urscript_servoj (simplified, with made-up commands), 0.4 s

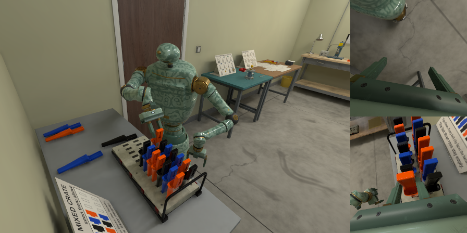R joints 95 -11 -60 56 -139 87 -28, 625 174 1003, 29 53 -79, 88 -47 1, 35. L joints 9 55 -32 116 70 -94 68, 339 327 627, 0 0 -100, 0 100 0, 110. Torso joints 228. Base. Camera 1264 505 1515, -81 -31 -49, -39 92 6
right: servoj([1.6620, -0.1843, -1.0461, 0.9691, -2.4327, 1.5185, -0.4953])
right: rq_move(174)
left: servoj([0.1534, 0.9586, -0.5500, 2.0178, 1.2287, -1.6483, 1.1880])
left: rq_move(0)
set_torso([0.228])
set_base([0.000, 0.000, 0.0000])

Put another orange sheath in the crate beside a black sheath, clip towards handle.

right: servoj([1.5995, -0.1535, -1.0672, 1.0218, -2.4486, 1.4802, -0.4718])
right: rq_move(186)
